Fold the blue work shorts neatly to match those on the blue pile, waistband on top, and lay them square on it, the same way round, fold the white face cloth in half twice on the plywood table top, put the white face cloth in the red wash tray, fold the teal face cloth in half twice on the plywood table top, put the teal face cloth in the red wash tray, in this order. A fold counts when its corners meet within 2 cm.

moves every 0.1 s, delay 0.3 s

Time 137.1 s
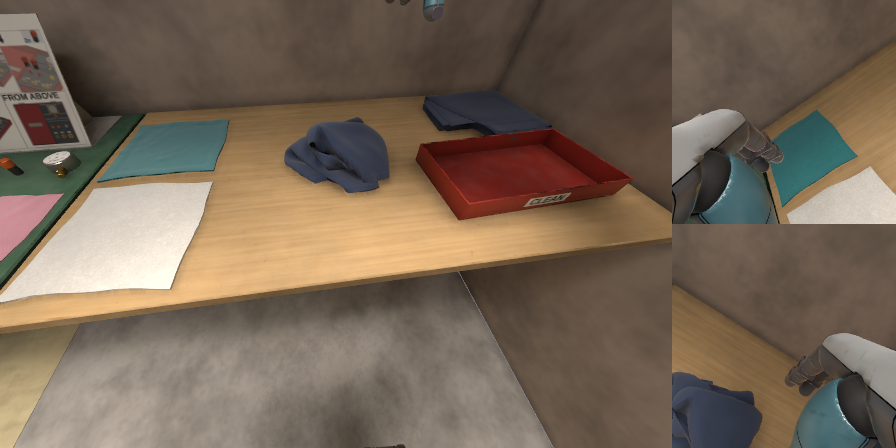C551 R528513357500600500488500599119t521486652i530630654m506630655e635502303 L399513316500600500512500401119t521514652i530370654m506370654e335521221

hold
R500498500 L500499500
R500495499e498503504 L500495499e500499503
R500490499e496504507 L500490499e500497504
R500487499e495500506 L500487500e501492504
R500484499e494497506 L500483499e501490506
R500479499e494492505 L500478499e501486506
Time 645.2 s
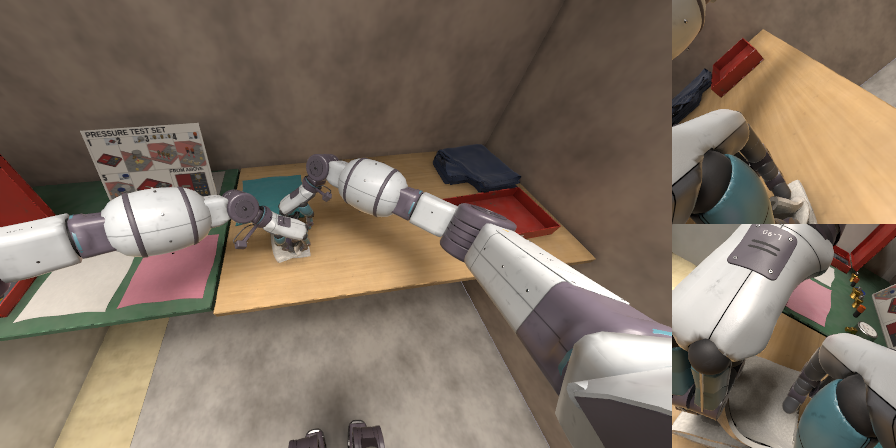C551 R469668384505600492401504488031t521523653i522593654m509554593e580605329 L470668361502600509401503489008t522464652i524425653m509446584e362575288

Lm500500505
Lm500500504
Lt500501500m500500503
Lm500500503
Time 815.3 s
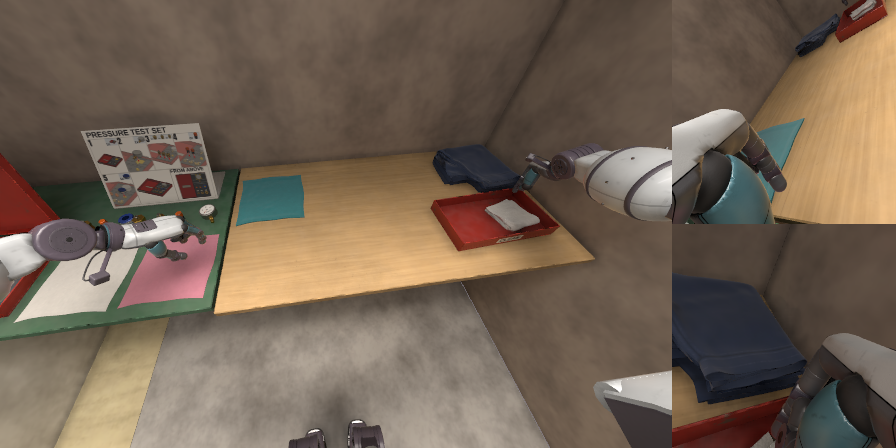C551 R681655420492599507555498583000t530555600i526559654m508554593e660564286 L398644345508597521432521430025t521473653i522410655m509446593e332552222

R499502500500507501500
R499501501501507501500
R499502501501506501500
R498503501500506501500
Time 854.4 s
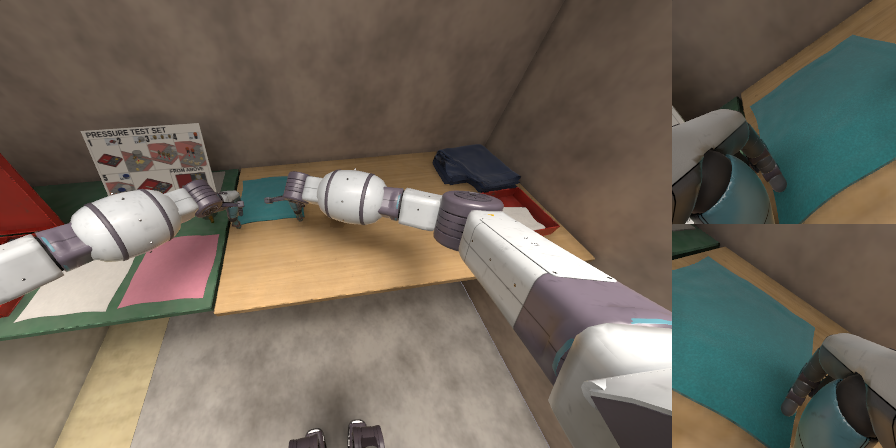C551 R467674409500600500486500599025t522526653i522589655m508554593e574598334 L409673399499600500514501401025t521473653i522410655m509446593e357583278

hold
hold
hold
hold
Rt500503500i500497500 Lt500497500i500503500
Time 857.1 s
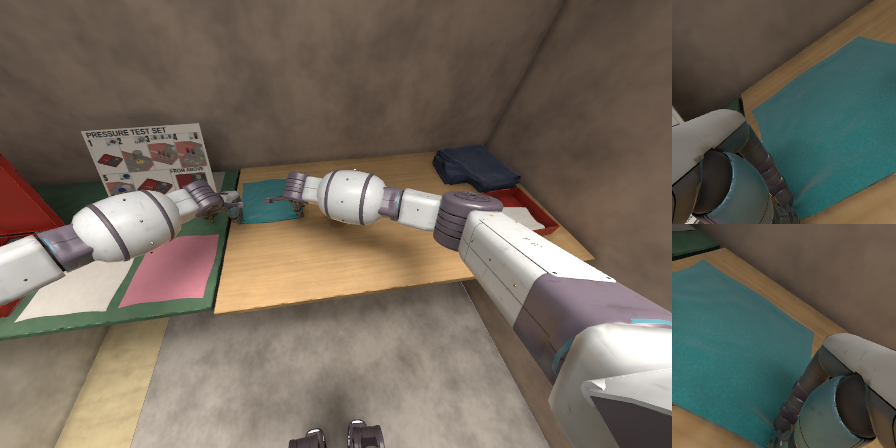C551 R466674409500600501486499599000t521546654i524568656m508554593e574599334 L409674400499600501514501401000t522452653i524431655m509446591e357583278

Rm500500496 Lm500500496
Rm500500496 Lt501485495m500500496
R500503500m500500496 Lm500500496
Rm500500496 Lm500500496
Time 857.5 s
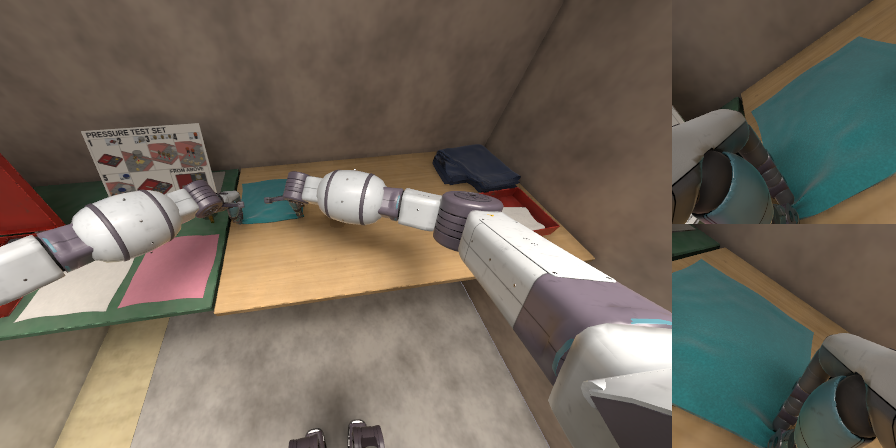C551 R467674409500600500486500599000t522545654i526566656m508554590e574599334 L409674400499600501514501401000t522452653i525431655m509446586e357583278

Rm501500496 Li502517494m500500497
Rm501500496 Lm500499497
Rm500500496 Li503517494
Rm500500497 Lm500498499
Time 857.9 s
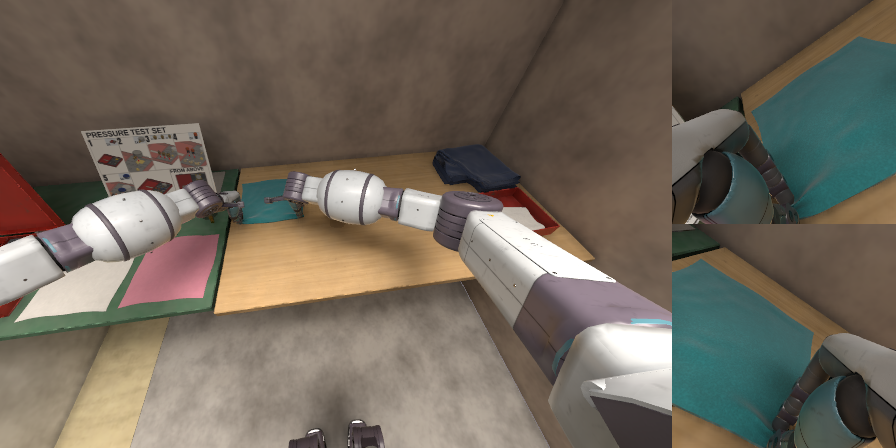C551 R467674409500600500486500599000t522545654i526566656m508554585e573599334 L409674400499600501514501401000t522452653i525431655m509446581e357583278

Rm500501497
hold
hold
L500504500
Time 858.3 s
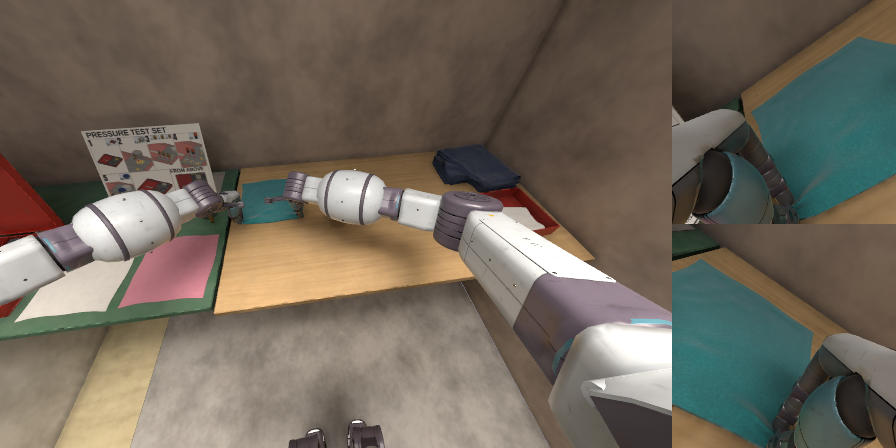C551 R467674409500600500486500599000t522545654i526566656m509555580e574599334 L409674400499600501514501401000t522452653i525432655m509444579e357583278

R500504500
hold
R500503500 L500503499
hold
L500504500
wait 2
L500503500
hold
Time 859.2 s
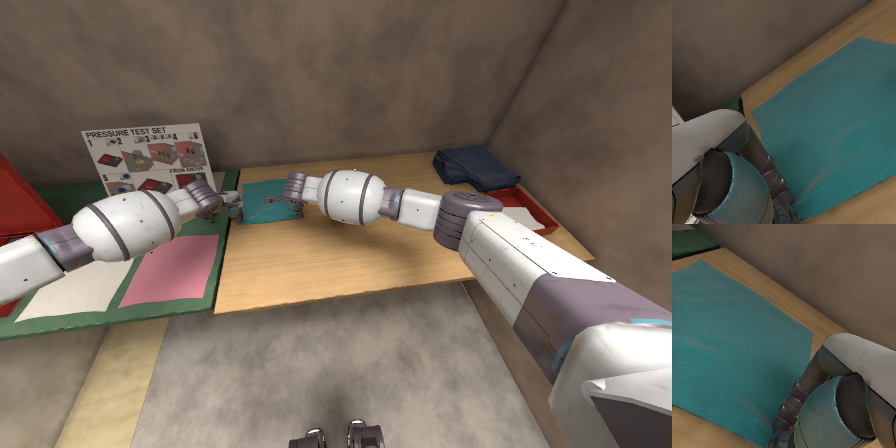C551 R466674409500600500486500599000t522545654i526566656m509555578e573599334 L409674400499600501514501401000t522452653i525432655m509444579e357583278

hold
R501500499 L501500499
R502497498 L502497498499500499500
R504494497 L504495497
R506493496 L505492495
R509494494499500500500 L508493493
R510496492 L510496492
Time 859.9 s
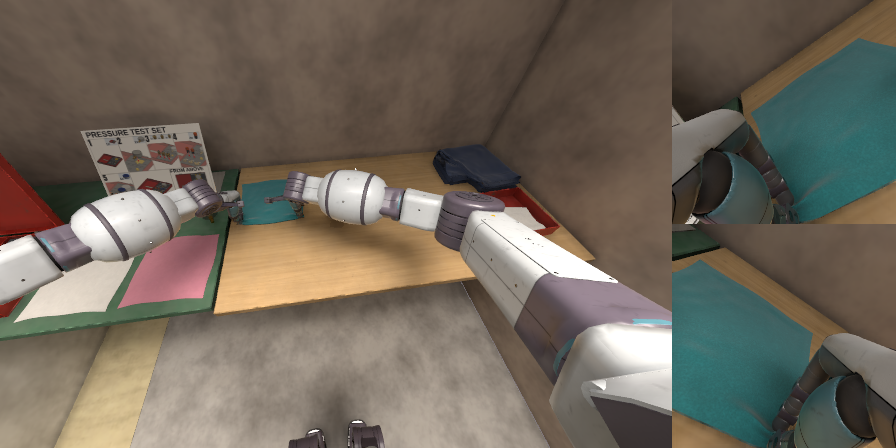C551 R467673408500600500486500599000t522545654i526566656m509555578e574599333 L410673399500600500514500401000t522452653i525432655m509444579e357583277

R511498491 L511499491
R512499490 L512499490t502484495
R513500490 L512499490i503516494
R512500490 L512499491
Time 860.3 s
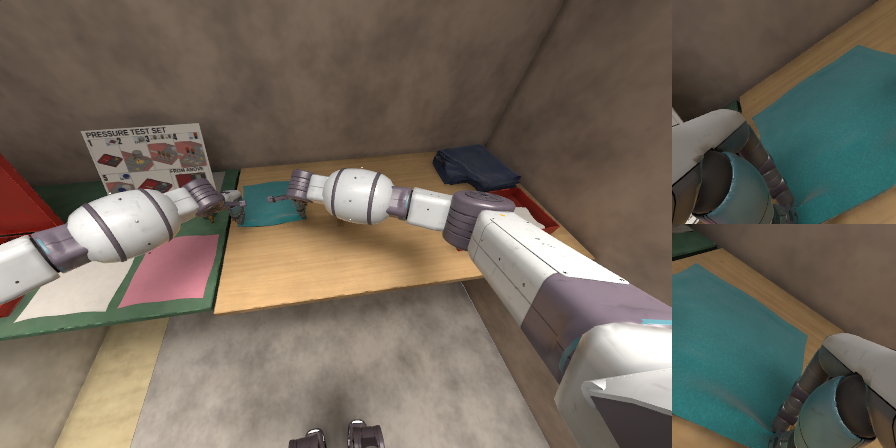C551 R471670405500600500486500599000t522545654i526566656m509555578e579598333 L414670396500600500514500401000t522452653i525432655m509444579e356583276

R510501491 L510500492499501500500
R507501493e509498499 L508500494i502514495
L504501497
Lt502486495
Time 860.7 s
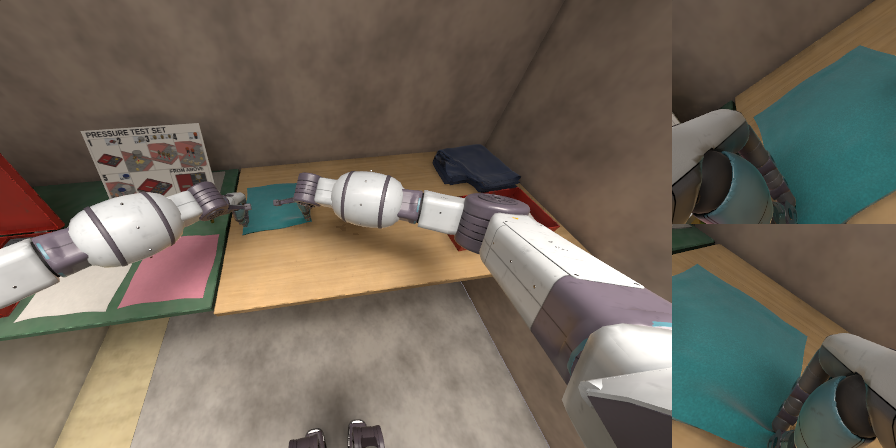C551 R476670401500600500486500599000t522545654i526566656m509555578e585598331 L419669392500600500514500401000t522449653i526435654m509444579e355583275

Lt502485495
Li502515494
Rt501518494i502482493m500500501 Lt502487495i502513495
R500501499t500507497i500494497m500499504 Lt501499498i501501498m500501504
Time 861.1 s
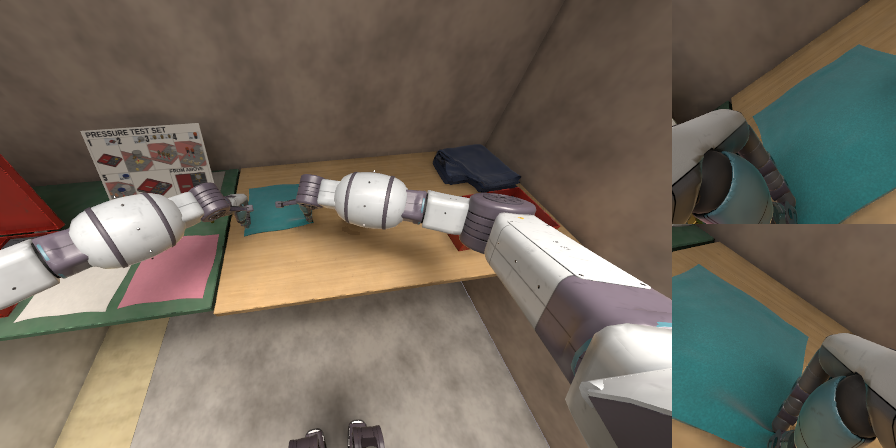C551 R477670400500600500486500599000t522545654i526566656m509555578e588598331 L420669391500600499513499401000t521450653i526436655m509444579e355583275

R500501498t499490499i497516501m500501508 Lt500517501i498480502m500502509
R500502498t500481500i498517499m499499512 L500501500t500523501i497477501m500501508
R501502498t500479500i497524499 L501502499t500523501i497477501m500500508
R501502498t500488500i499514499m500498505 L501502499501499500500m500500503
R500501498i499507500m500500502 Lt500505500m500500503
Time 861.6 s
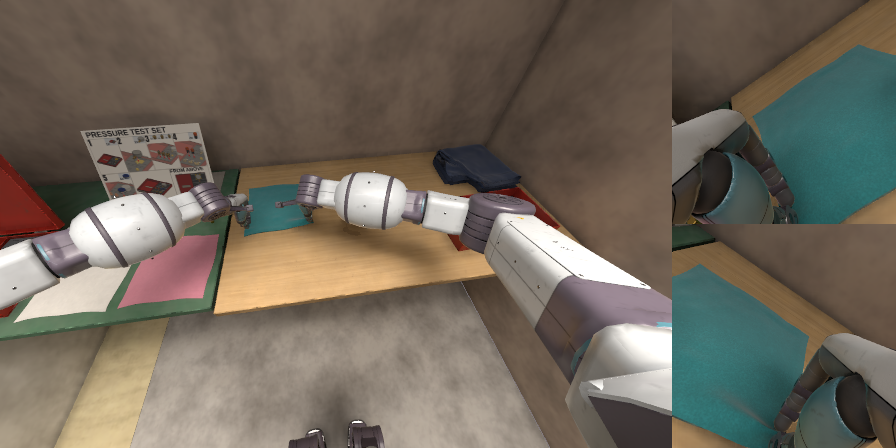C551 R477670399500600500486500599002t522542653i524573656m509555584e588598331 L420669391500600499513499401002t521458653i525425655m509446585e355583275

Lt500501500m500500503
hold
hold
Lt500499500i499501499
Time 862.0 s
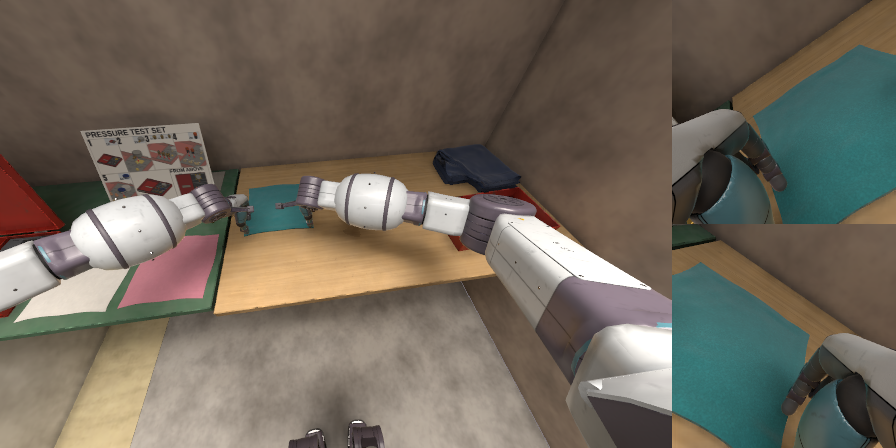C551 R477671399500600500486500599027t521525653i522591655m509554592e588598330 L420670390500600500514500401027t521475653i522409655m509446591e355584275

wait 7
R500501500501500500500 L500501500
R498502500 L500502501
R497504500501500500500 L500503501501500500500
R497504501502501501500 L500504501
